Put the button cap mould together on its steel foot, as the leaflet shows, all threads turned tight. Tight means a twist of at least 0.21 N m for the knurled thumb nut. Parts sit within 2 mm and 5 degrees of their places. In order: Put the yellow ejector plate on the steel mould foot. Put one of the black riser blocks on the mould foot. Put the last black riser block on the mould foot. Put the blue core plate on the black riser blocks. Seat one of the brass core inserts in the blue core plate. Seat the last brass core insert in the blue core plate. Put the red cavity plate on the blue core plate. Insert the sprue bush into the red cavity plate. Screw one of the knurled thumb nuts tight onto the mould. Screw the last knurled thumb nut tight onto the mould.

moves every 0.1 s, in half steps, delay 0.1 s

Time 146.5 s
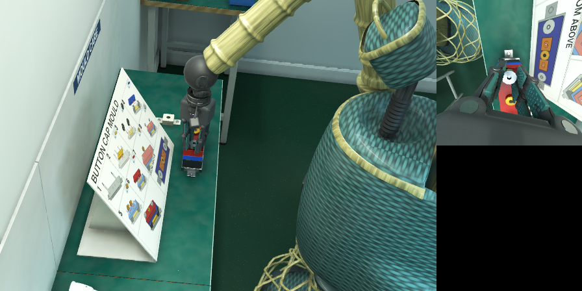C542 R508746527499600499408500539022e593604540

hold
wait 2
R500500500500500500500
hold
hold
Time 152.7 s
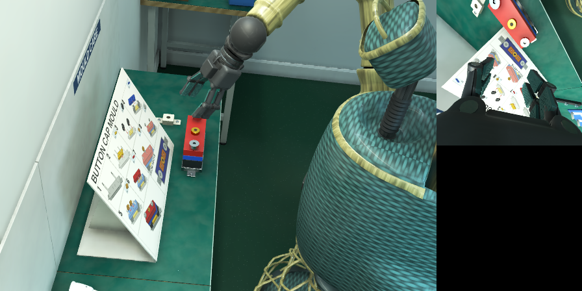C542 R507710527452588495544519412067e614618609

done
